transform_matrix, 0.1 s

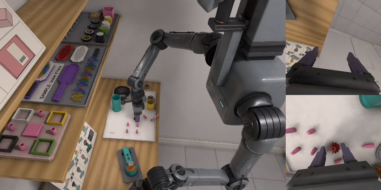R 388 -341 25, 0 0 -100, 6 -100 0, 50. L 478 301 204, 47 6 -88, -2 100 6, 94. Base. Camera 515 698 1175, -11 -73 -67, -99 12 4
right matrix: 0.998 0.061 0.001 0.388 0.061 -0.998 -0.003 -0.341 0.001 0.003 -1.000 0.025; gripper: 0.050
left matrix: -0.880 -0.017 0.475 0.478 0.014 0.998 0.062 0.301 -0.475 0.061 -0.878 0.204; gripper: 0.094
base: 0.000 0.000 0.000

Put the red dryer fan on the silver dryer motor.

right matrix: 0.998 0.061 0.002 0.388 0.061 -0.998 -0.002 -0.341 0.001 0.002 -1.000 0.019
left matrix: -0.880 -0.017 0.475 0.478 0.014 0.998 0.061 0.301 -0.475 0.060 -0.878 0.204
